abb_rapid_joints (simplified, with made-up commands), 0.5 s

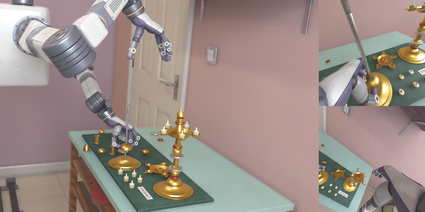R joints 61 87 -23 132 -91 93 -136, 392 -343 1294, 0 0 -100, 100 0 0, 96, tips 15 -12 123, 21 106 124, 4 106 125, -13 107 122, -28 104 102. L joints 57 21 -104 106 7 -61 120, 438 -78 883, -1 -45 -89, -100 0 2, 26, tips 16 -19 108, 17 -75 109, 6 -45 63, -10 -43 56, -22 -42 51. Torso joints 824. Base. Camera -83 -1474 1440, 41 88 -24, 91 -40 8
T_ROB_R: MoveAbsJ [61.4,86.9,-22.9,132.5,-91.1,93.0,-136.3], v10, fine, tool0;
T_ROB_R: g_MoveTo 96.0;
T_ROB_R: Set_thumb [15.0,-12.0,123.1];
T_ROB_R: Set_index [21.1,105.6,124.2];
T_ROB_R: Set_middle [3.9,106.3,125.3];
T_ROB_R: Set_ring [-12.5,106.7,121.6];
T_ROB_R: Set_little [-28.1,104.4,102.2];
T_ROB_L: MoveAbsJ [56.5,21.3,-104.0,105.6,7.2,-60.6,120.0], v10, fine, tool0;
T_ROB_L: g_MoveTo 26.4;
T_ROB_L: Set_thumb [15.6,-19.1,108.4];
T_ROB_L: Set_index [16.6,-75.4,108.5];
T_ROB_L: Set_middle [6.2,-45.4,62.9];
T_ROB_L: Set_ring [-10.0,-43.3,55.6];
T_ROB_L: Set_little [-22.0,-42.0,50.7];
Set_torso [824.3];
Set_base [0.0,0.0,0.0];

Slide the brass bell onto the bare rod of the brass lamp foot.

T_ROB_R: MoveAbsJ [61.3,86.9,-22.9,132.5,-91.1,92.9,-136.3], v10, fine, tool0;
T_ROB_L: MoveAbsJ [52.8,19.9,-105.3,99.2,2.6,-56.4,121.9], v100, fine, tool0;
T_ROB_L: g_MoveTo 11.1;
T_ROB_L: Set_thumb [16.6,-36.1,101.4];
T_ROB_L: Set_index [19.6,-57.5,101.5];
T_ROB_L: Set_middle [6.3,-44.6,63.4];
T_ROB_L: Set_ring [-10.2,-43.5,55.5];
T_ROB_L: Set_little [-21.3,-41.2,51.6];
